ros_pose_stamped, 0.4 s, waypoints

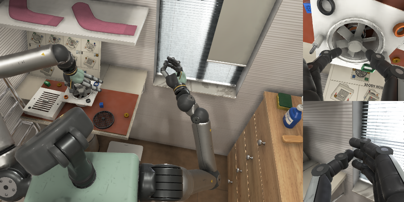R 635 -261 230, 95 30 10, 30 -95 7, 0, tips 0 -8 145, 23 2 146, 0 7 147, -23 2 146. L 576 167 104, 22 -3 -98, -4 100 -4, 41, tips 0 30 145, 23 -98 133, 0 -29 147, -23 -103 129. Base. Camera -184 -181 944, 63 -1 -77, 2 -100 2
right_pose: {position: {x: 0.6354, y: -0.2610, z: 0.2301}, orientation: {x: -0.659, y: -0.129, z: -0.736, w: 0.087}}
right_gripper: {position: 0.0000}
right_thumb: {thumb_x: 0.0000, thumb_y: -0.0079, thumb_z: 0.1445}
right_index: {index_x: 0.0230, index_y: 0.0022, index_z: 0.1457}
right_middle: {middle_x: 0.0000, middle_y: 0.0066, middle_z: 0.1471}
right_ring: {ring_x: -0.0230, ring_y: 0.0022, ring_z: 0.1457}
left_pose: {position: {x: 0.5764, y: 0.1674, z: 0.1036}, orientation: {x: -0.022, y: 0.994, z: -0.019, w: 0.109}}
left_gripper: {position: 0.0412}
left_thumb: {thumb_x: 0.0000, thumb_y: 0.0303, thumb_z: 0.1452}
left_index: {index_x: 0.0230, index_y: -0.0982, index_z: 0.1330}
left_middle: {middle_x: 0.0000, middle_y: -0.0285, middle_z: 0.1467}
left_ring: {ring_x: -0.0230, ring_y: -0.1027, ring_z: 0.1290}
base: {forward: 0.0000, left: 0.0000, turn_left: 0.000}

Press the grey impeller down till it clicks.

right_pose: {position: {x: 0.6359, y: -0.2608, z: 0.2300}, orientation: {x: -0.660, y: -0.131, z: -0.735, w: 0.085}}
right_thumb: {thumb_x: 0.0000, thumb_y: -0.0061, thumb_z: 0.1428}
right_index: {index_x: 0.0230, index_y: 0.0019, index_z: 0.1456}
right_middle: {middle_x: 0.0000, middle_y: 0.0023, middle_z: 0.1463}
right_ring: {ring_x: -0.0230, ring_y: 0.0019, ring_z: 0.1456}
left_pose: {position: {x: 0.5829, y: 0.1435, z: 0.1076}, orientation: {x: -0.097, y: 0.986, z: -0.052, w: 0.129}}
left_gripper: {position: 0.0410}
left_thumb: {thumb_x: 0.0000, thumb_y: 0.0301, thumb_z: 0.1451}
left_index: {index_x: 0.0230, index_y: -0.1013, index_z: 0.1301}
left_middle: {middle_x: 0.0000, middle_y: -0.0276, middle_z: 0.1467}
left_ring: {ring_x: -0.0230, ring_y: -0.1030, ring_z: 0.1295}
base: {forward: -0.0003, left: -0.0001, turn_left: 0.000}
